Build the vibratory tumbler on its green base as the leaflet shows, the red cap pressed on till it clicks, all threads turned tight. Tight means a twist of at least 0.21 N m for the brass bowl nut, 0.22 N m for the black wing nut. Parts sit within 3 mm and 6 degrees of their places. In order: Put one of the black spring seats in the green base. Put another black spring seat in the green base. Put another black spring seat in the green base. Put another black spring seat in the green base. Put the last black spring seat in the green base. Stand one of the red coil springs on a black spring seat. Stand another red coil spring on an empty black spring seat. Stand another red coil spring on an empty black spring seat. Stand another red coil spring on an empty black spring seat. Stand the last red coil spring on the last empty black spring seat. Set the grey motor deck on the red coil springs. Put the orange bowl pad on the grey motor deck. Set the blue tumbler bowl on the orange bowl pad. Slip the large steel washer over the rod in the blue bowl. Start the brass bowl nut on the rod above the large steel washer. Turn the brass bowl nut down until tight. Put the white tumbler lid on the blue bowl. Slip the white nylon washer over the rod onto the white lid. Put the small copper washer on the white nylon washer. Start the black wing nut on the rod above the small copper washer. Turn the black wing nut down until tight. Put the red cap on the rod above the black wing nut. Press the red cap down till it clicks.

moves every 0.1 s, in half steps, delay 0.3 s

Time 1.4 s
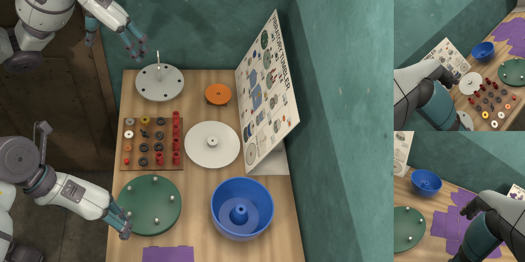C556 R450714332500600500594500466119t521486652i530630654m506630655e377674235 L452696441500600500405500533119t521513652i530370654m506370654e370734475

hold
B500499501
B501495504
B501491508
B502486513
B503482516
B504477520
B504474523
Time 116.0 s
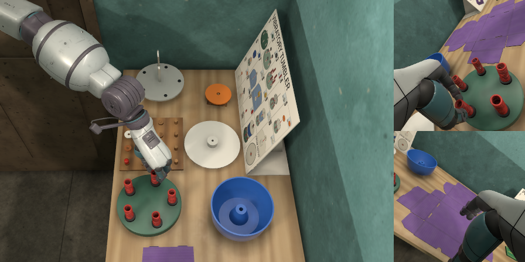C556 R447726273500600500600500507119t521486652i530630654m506630654e383727176 L479756382502600501427501569006t522461653i525424655m509445579e368671458

Lt500501500i500499500
hold
Lt500501500i500499500
hold
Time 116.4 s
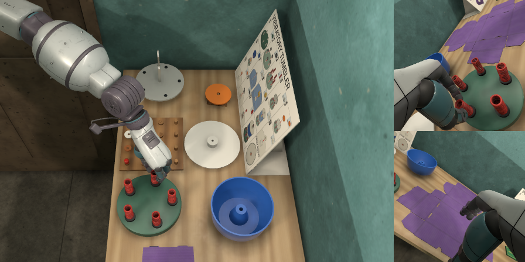C556 R447726273500600500600500507119t521486652i530630654m506630654e383727176 L479756381502600501427501569008t522462653i524423655m509445579e368671458

Lt500505500i499495500m500500501
Lt500506499i499494499m500501507
Lt500505500m500500507
Lt500501500i499498500m500500507
L500494500m500500507
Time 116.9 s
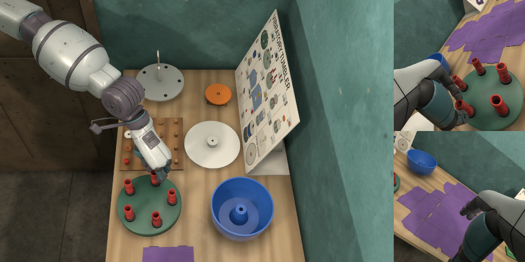C556 R447726273500600500600500507119t521486652i530630654m506630654e383727176 L479756382502600501427501569015t522467653i524418655m509445581e368671458

L500484500m500501506
L500470500
L500458500m500500503
L500454500
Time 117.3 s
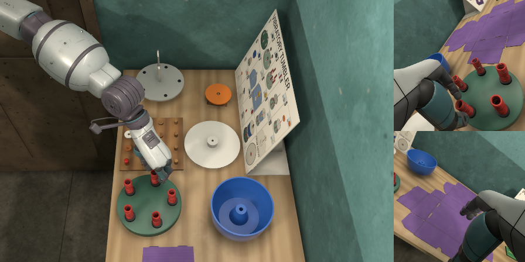C556 R447726273500600500600500507119t521486652i530630654m506630654e383727176 L479755381502600501427501569017t522468653i523416655m509446590e368671458

L500458500
L500468500
L500478500
L500488500
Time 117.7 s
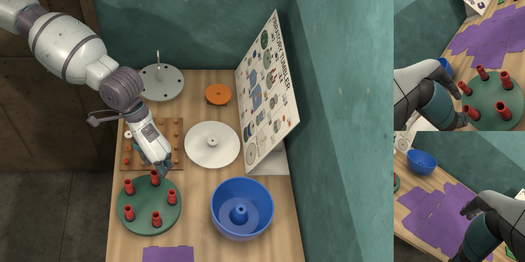C556 R447726273500600500600500507119t521486652i530630654m506630654e383727176 L479746382502600501427501569016t522468653i523416655m509446593e367668459

hold
hold
L500500500
hold
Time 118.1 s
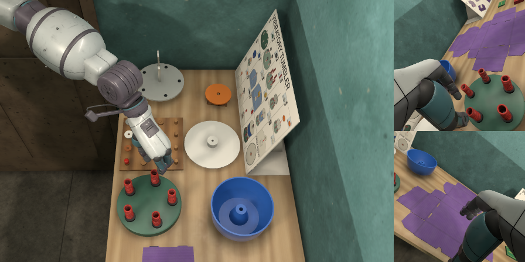C556 R447726273500600500600500507119t521486652i530630654m506630654e383727176 L479743382502600501427501569016t522468653i523416655m509446593e366667460

L500500508504500499500t500503500i500497500
L501502523511500497500t500507500i499494500
L503504545518500495500t500510500i499491500e492484506
L504508568527500494500t500511500i499489500
L505508585534500492500t500511500i499489499
L506512590538500491500t500512500i500489499
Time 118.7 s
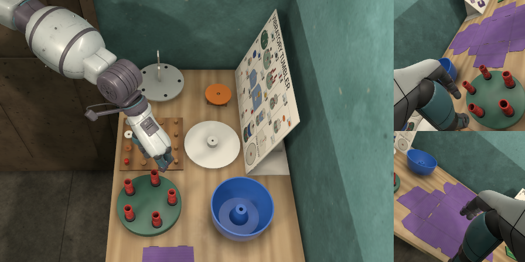C556 R447726273500600500600500507119t521486652i530630654m506630654e383727176 L479743387504600508427497569025t521474653i522410655m509446593e365666460

L506510590539500489500t500512500i500489500
L506510590539500489500t500512500i500489500e488488507
L505510592538500491500t500511500i500489500
L505510592538500491500t500511500i500489500
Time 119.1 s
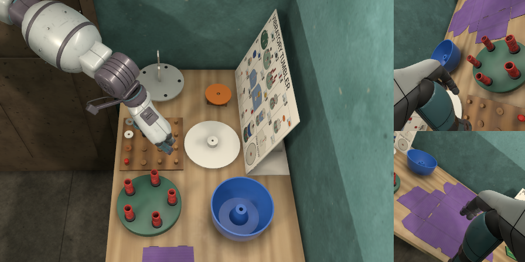C556 R447726273500600500600500507119t521486652i530630654m506630654e383727176 L481745406510594533427485566046t521488653i522396654m509446593e362664462

L505514592538500491500t500511500i500489500
L505514592541500489500t500511500i500491500
L505514592539500489500t500511499i500490499
L506514590538500491500t500508498i500493498e491504503
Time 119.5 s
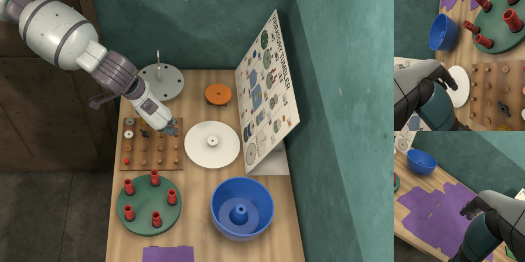C556 R447726273500600500600500507119t521486652i530630654m506630654e383727176 L482747427516581557425472560068t521502653i521381655m509446593e359663463

L506512583536500490500e496504501
L506512575532500491500
L503512564527500494500
L503510551523500494500
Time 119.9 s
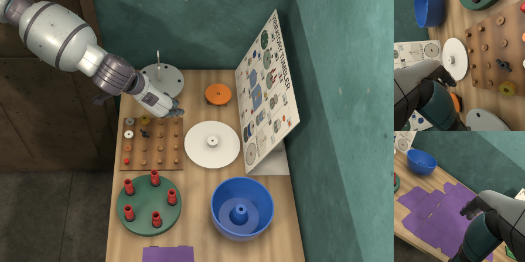C556 R447726273500600500600500507119t521486652i530630654m506630654e383726176 L483749447521561576423462551083t521514652i521374654m509446593e357664464

L502510536516500495500
L500514521509500497500
L501514511
hold
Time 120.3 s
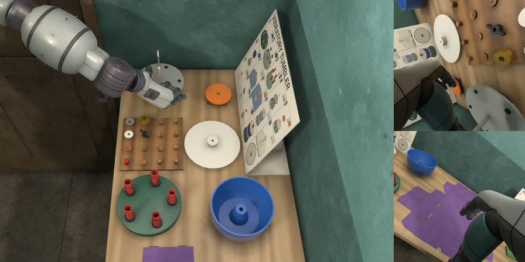C556 R447726273500600500600500507119t521486652i530630654m506630654e383726176 L484750459523547585421458544083t521514652i521374654m509446593e356667464

L500502500502500501500
hold
hold
hold
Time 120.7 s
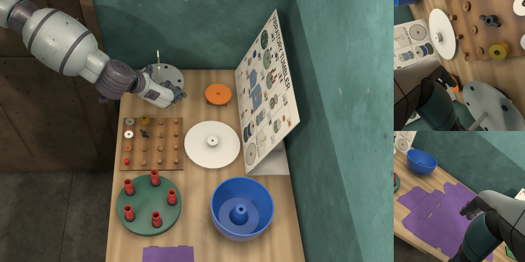C556 R447726273500600500600500507119t521486652i530630654m506630654e383726176 L484752460523545586421457543083t521514652i521374654m509446593e357667464

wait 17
L503514511500502500500
L506526523
L505534531
L509532532
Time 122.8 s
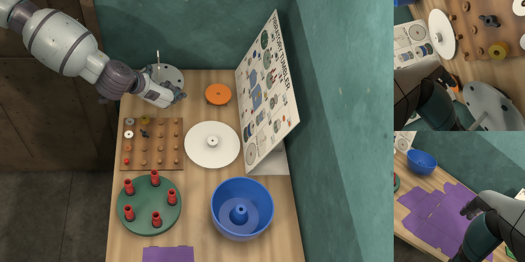C556 R447726273500600500600500507119t521486652i530630654m506630654e383726176 L485753461523545586421457544083t521514651i521374654m509446593e357668464

L508524528
L504514520e504498499
L501506511
hold
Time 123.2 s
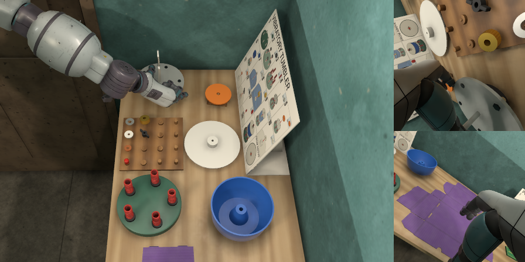C556 R447726273500600500600500507119t521486652i530630654m506630654e383726176 L486759467523545586421457544083t521514651i521374654m509446593e358670463

Li500496499
hold
hold
hold
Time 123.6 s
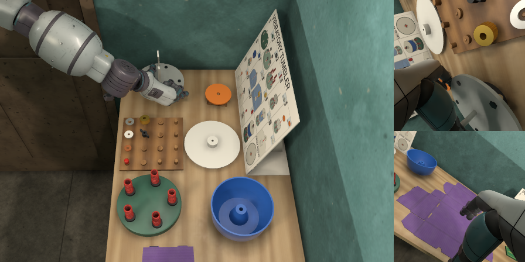C556 R447726273500600500600500507119t521486652i530630654m506630654e383727176 L486760469523545586421457544084t521514651i521373654m509446593e358670463

hold
hold
Li500501500
hold
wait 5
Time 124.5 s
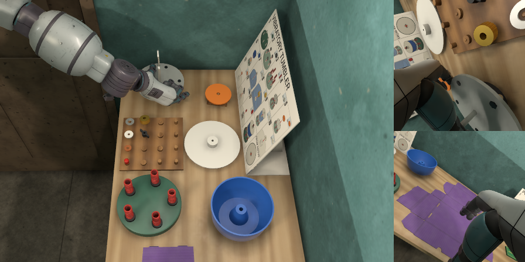C556 R447726273500600500600500507119t521486652i530630654m506630654e383727176 L486760469523545586421457544085t521514652i521371653m509446593e358670463

Lt500491502i500510502
Lt500487502i500513502
Lt500485501i500515501
Lt500488500i500512500
Lt500490500i500501500
Lt500496500i500506501
Lt500485501i501518501m500500497
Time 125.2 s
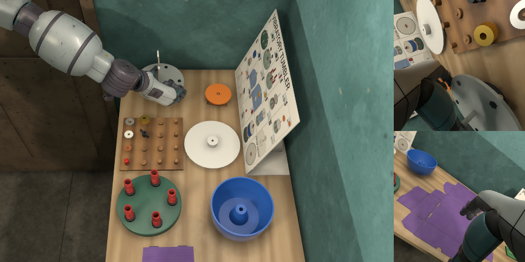C556 R447726273500600500600500507119t521486652i530630654m506630654e383727176 L486760468523545586421457544062t521498653i521386654m509446593e358670463

Lt501475499i503531499m500501496
Lt501469499i503535498
Lm500500496
Lm500500496
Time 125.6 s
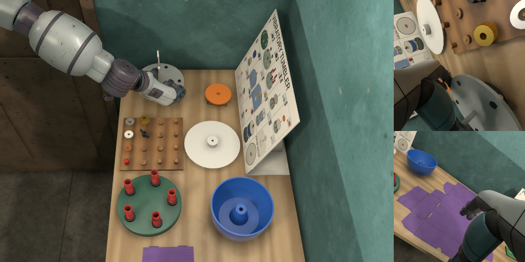C556 R447726273500600500600500507119t521486652i530630654m506630654e383727176 L486760469523545586421457544057t522495653i521389654m509446591e358670463

L500498500t500470498m500500496
L500498500500502500500m500500496
hold
Lm500500496
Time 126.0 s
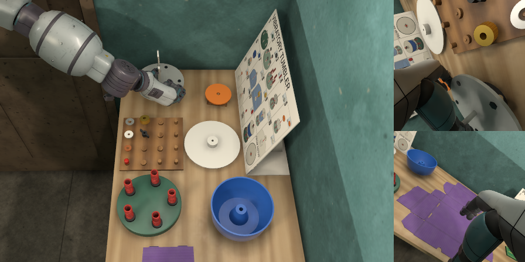C556 R447726273500600500600500507119t521486652i530630654m506630654e383727176 L486760469523545586421457544055t523494653i522390654m509446586e358670463

hold
Lm500499497
L500496500
L500492500
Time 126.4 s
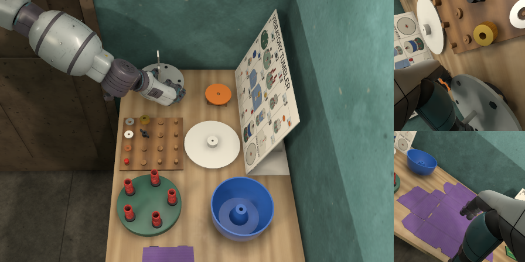C556 R447726273500600500600500507119t521486652i530630654m506630654e383727176 L486760469524545586421457545055t523493653i522390654m509446581e358670463

L500488500t499471498m500499498
L501482498
L499474498
L499466496t494471498
L499462491
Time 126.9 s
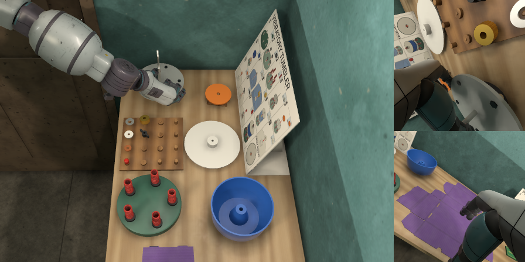C556 R447726273500600500600500507119t521486652i530630654m506630654e384727176 L486759469524545586421457545056t525493653i522389654m509445579e357669463

L498456480
L497454470t492471498i503532498
L496452459501498502500
L496454444
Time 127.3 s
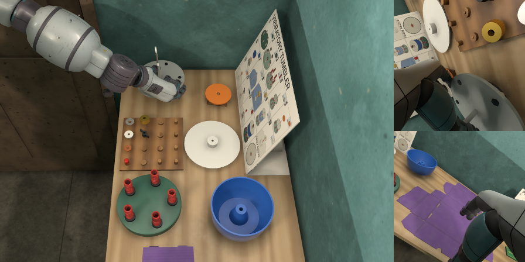C556 R447726273500600500600500507119t521486652i530630654m506630654e384727176 L487754468525545586421458545056t527493653i522389654m509444578e355667464

L496456432t491472498e519490493
L497456420e526488491
L498456411503498503500e533490487
L496462405e541496483
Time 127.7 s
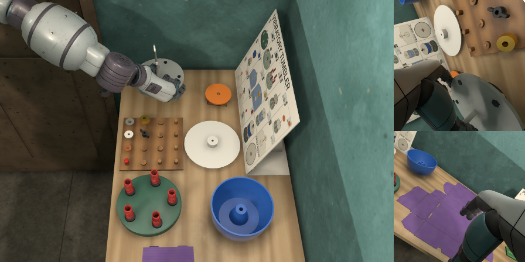C556 R447726273500600500600500507119t521486652i530630654m506630654e383727176 L486745459524545586421458545056t526493653i523389654m509444578e356665464

L494466402501496504500e543496482
L495472400e549502477
L496474403501498502500e552500474
L497478401501498502500e555500471
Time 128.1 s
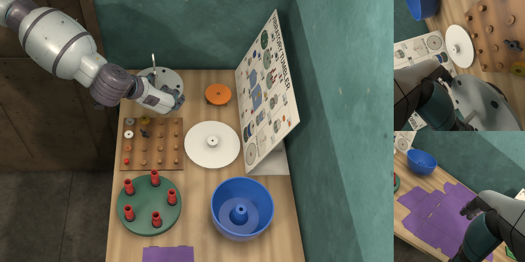C556 R447726273500600500600500507119t521486652i530630654m506630654e383727176 L486737440524545586420458544056t524493653i523389654m509444578e363664462

L496484403e558504468
L497490401501498502500e559508464
L494494402e563508459
L497492401501498502500e563508457
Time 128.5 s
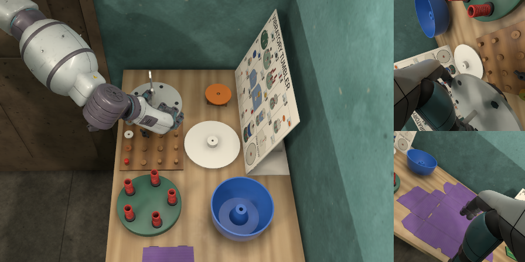C556 R447726273500600500600500507119t521486652i530630654m506630654e384727176 L485734420522545586420458543056t524493653i523389654m509444578e373665456

L494496402e565510451
L496494403501498502500e564510448
L496492403501498502500e563508446
L494496404e561510443
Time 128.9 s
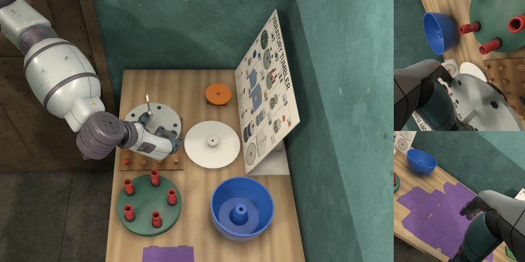C556 R447726273500600500600500507119t521486652i530630654m506630654e384727176 L484734399521545587419458542056t524493653i523389654m509444578e386668448

L495494408501498502500e557510442
L496494417e553508443
L496494430e544506451
L496494444501500504500e533506460
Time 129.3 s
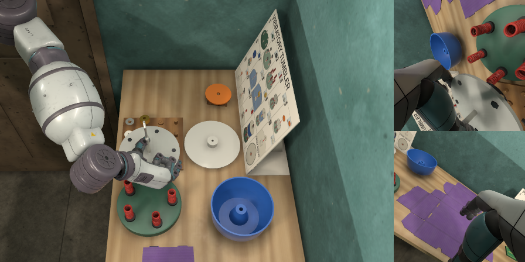C556 R447726273500600500600500507119t521486652i530630654m506630654e384727176 L484733379520545587419458541056t524493653i523389654m509444578e398670436

L496494457e526504468
L499492470e517500478
L497496482501500504500e511500485
L499492491e507496492
